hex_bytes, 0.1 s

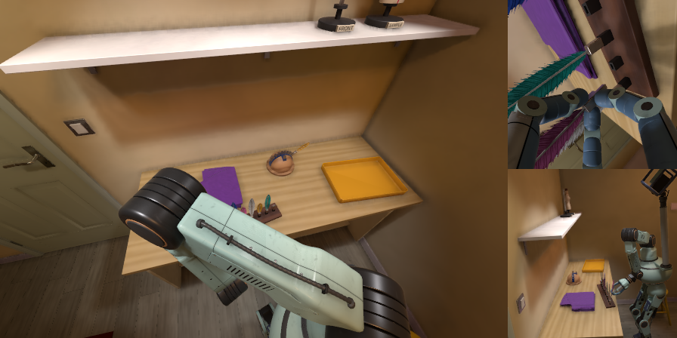R -168 740 284, -41 53 74, -62 43 -65, 9, tips 0 -14 146, 10 6 146, -11 6 146. Base. Camera 834, 0 76 66, 100 0 0

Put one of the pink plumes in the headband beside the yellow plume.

7A67DF7BF800800800FFF7F38147FA80D80380B7FB7ED7F6800800800
